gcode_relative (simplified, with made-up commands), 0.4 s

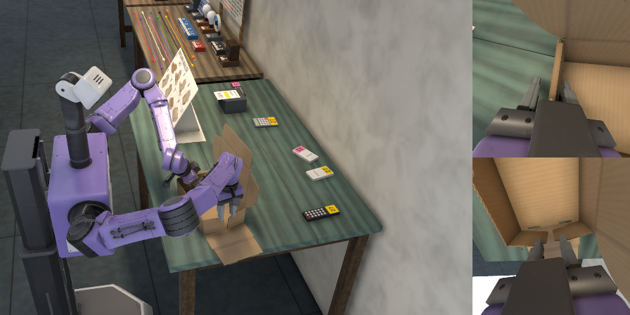R 508 -81 80, 2 1 -100, 97 25 2, 34. L 457 175 31, 53 35 -77, 23 -94 -27, 43. Base. Camera 176 -1279 1229, 23 78 -59, 97 -23 7

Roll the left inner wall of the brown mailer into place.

T1 G91 G1 X0.4 Y-0.2 Z-5.8 A0.0 B0.0 C0.0 S36.3
T2 G91 G1 X-3.6 Y-11.0 Z1.1 A-11.1 B3.9 C0.6 S34.9
